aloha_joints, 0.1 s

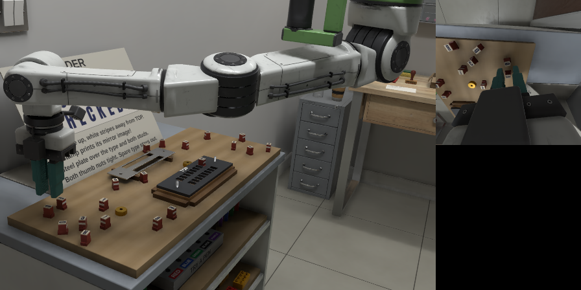R joints -66 82 81 39 -78 -90 -76, 817 451 76, 0 0 -100, 97 24 0, 21. Torso joints 374. Base. Camera 184 1010 487, 41 -84 -35, -88 -47 7
[-1.153, 1.435, 1.412, 0.673, -1.365, -1.565, -1.323, 0.22, 0.374, 0.000, 0.000, 0.000]

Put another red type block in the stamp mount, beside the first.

[-1.156, 1.435, 1.414, 0.684, -1.362, -1.562, -1.330, 0.22, 0.374, 0.000, 0.000, 0.000]
